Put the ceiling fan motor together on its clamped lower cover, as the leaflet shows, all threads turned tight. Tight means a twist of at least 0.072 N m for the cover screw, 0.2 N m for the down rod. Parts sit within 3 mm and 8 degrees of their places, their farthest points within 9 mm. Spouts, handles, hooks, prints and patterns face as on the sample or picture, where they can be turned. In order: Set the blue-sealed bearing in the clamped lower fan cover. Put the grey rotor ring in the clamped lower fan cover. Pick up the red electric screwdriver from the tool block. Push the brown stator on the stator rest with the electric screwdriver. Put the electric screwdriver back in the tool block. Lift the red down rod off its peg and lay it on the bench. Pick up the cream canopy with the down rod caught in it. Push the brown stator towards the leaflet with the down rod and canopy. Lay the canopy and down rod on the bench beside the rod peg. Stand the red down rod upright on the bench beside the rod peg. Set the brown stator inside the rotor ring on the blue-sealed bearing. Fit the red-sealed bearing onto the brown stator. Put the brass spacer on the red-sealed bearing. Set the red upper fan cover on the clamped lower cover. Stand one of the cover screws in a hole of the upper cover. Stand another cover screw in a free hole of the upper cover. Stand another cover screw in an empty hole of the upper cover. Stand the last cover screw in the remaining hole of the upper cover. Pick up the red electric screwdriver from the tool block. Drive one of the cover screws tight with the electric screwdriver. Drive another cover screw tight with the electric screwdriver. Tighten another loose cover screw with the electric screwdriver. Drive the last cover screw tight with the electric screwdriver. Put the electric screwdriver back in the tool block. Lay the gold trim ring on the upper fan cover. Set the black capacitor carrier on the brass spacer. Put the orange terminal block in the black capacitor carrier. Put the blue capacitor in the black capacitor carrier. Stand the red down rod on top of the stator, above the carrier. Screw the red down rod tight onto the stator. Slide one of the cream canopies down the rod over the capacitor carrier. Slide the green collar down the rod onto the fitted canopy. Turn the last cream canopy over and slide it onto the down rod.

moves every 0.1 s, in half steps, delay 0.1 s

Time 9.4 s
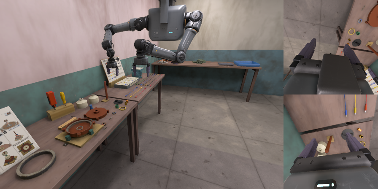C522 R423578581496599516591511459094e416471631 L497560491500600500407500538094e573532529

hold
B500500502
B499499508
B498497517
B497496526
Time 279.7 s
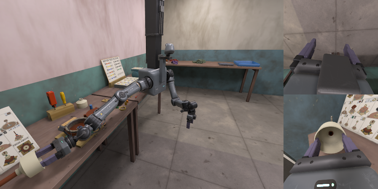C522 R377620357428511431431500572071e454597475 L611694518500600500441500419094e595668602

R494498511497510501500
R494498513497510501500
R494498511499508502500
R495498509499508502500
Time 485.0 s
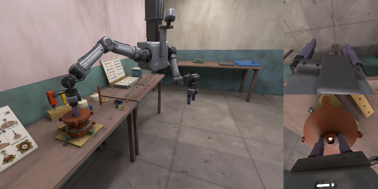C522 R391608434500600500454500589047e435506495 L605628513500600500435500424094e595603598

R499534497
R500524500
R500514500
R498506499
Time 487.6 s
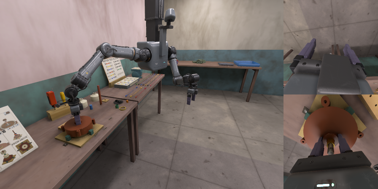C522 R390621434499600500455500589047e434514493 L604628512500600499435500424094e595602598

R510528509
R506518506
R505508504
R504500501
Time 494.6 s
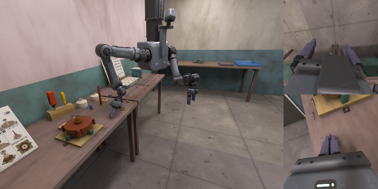C522 R433633476462571440416501554008e430510498 L605628513500600500435500424094e595603598

R494424494499504497500
R495452496486526477500
R499484497472552455500
R503498499466564447500
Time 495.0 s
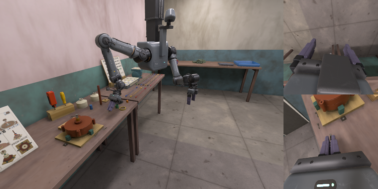C522 R432623475463571440430521568008e429497507 L605628513500600500435500424094e595603598

R500500500465566445500
R500502500465566445500e478508529
R500500500465566445500
R500500500465564445500
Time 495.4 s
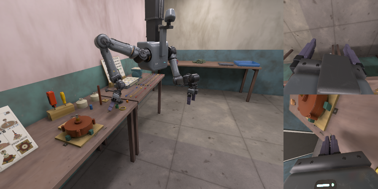C522 R432623475462571440487560579008e425499513 L605628513500600500435500424094e595603598

R500500500465564445500
R500500500467566445500
R499500502467566445500e480510538
R500500500465566445500
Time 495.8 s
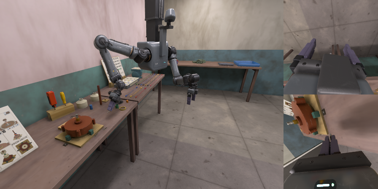C522 R432622475462571441549570552008e420501520 L605628513500600500435500424094e595603598

R500500500465566445500
R500500500465566445500e477516545
R497496495467560445500
R481480469479538455500
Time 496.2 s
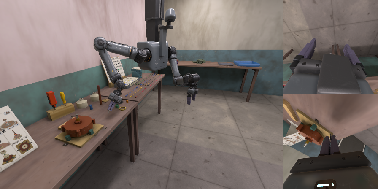C522 R432622474463571440588547501008e416504529 L605628513500600500435500424094e595603598

R460462441488514465500
R447460422492506466500
R444466417494504465500
R445470415495504463500
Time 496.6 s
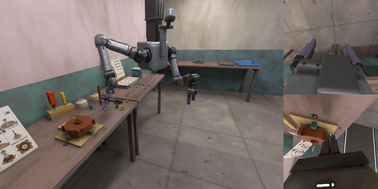C522 R421615459477575438597522491008e416498539 L605628513500600500435500424094e595603598

R450474419494504465500
R462488440497504476500
R477504466499502485500
R491508482
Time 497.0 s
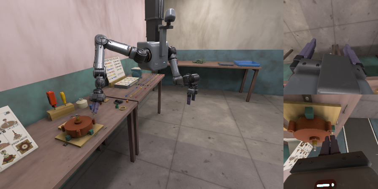C522 R413612445491577436599502488008e415500539 L605628513500600500435500424094e595603598

R496506492499500497500
hold
hold
hold
hold
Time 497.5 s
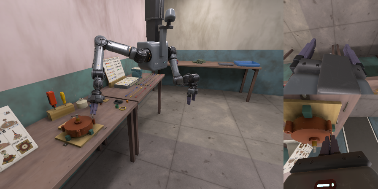C522 R412613445492576436599500487008e415501538 L605628513500600500435500424094e595603598

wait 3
R500504500501500504500
R500508500502500507500
R500508500501500504500
R500508500
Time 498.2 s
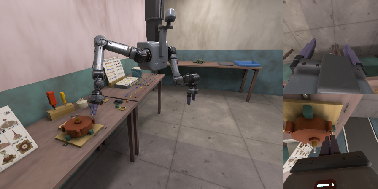C522 R412614445489576436599504488008e415502537 L605628513500600500435500424094e595603598

R500510500
R500512500
R500510500
R500508500
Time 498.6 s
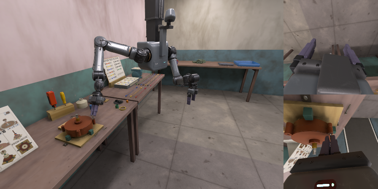C522 R412616445489576436599504488008e415503536 L605628513500600500435500424094e595603598

hold
hold
hold
R500502500
R500506500
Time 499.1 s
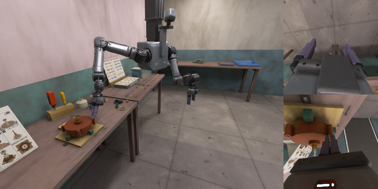C522 R412617445489576436599504487008e415504535 L605628513500600500435500424094e595603598

R500510500
R500512500
R500510500
R500506500500500500510
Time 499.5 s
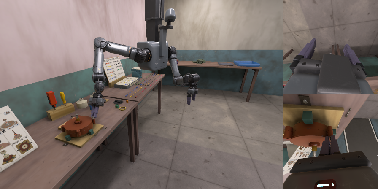C522 R412619445489576436599504488008e414505534 L605628513500600500435500424094e595603598

R500504500500500500509
hold
hold
R500496500
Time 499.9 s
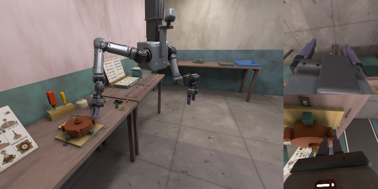C522 R412620445489576436599504487018e414505534 L605628513500600500435500424094e595603598

R500476500
R500458500
R498470499
R500490500
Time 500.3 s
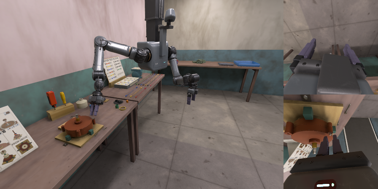C522 R412614445489576436599504487017e415502537 L605628513500600500435500424094e595603598

hold
hold
B500500499
B500500492
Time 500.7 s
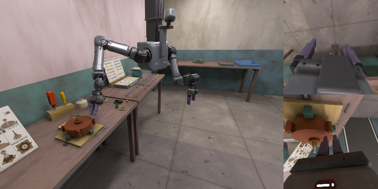C522 R412614445489576436599504487017e415501537 L605628513500600500435500424094e595603597

B500500479
B500500464
B500500450
B500500440
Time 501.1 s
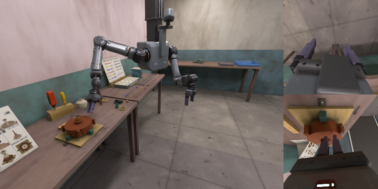C522 R397614457483576438597504477017e409501549 L595628506500600500428500431094e594603591

B500500433
B500500430
B500500431
B500500435
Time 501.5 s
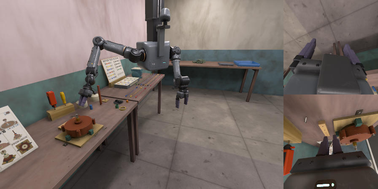C522 R369614489470576443590504458017e401501575 L574628494500600500415500448094e590603578

B500500441
B500500451
B500500464
B500500479
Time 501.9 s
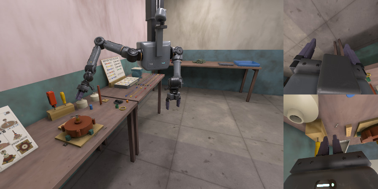C522 R354614515462576448583504444017e398501596 L557628489500600500408500461094e586603569

hold
hold
R507508485504506495507 B500500500
R512516468506514487500
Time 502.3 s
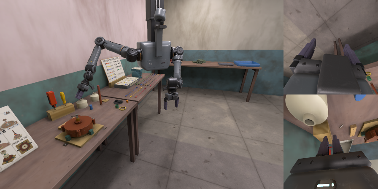C522 R353614516461577450581503442017e397502596 L555628489500600500407500463094e586603568

R516522449510520482500
R521528435513524479500
R514534429513526479500
R501534431514526481500
